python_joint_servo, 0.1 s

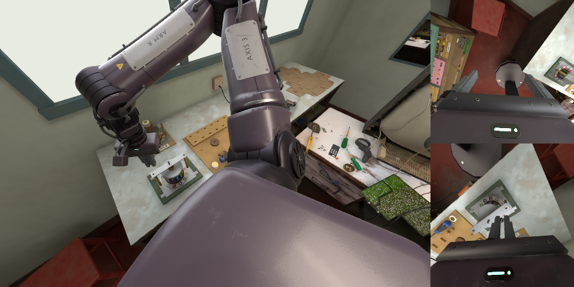R joints -39 139 41 124 -62 25 -143, 408 -206 185, -1 0 -100, 82 58 -1, 8. L joints 147 26 -133 95 -75 48 146, 494 180 335, 0 0 -100, 0 -100 0, 110. Torso joints 726. Base. Head -63 50. Camera 90 -69 612, 28 -57 -77, -89 -45 0
right.servo_j([-0.682, 2.420, 0.724, 2.157, -1.077, 0.432, -2.494])
right.gripper.move(0.008)
left.servo_j([2.558, 0.445, -2.315, 1.656, -1.310, 0.832, 2.555])
left.gripper.move(0.110)
torso.move(0.726)
base.move(0.000, 0.000, 0.000)
head.move(-1.106, 0.880)

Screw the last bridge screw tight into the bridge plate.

right.servo_j([-0.752, 2.454, 0.729, 2.136, -1.033, 0.379, -2.582])
right.gripper.move(0.000)
left.servo_j([2.559, 0.445, -2.314, 1.656, -1.311, 0.834, 2.554])
head.move(-1.105, 0.879)
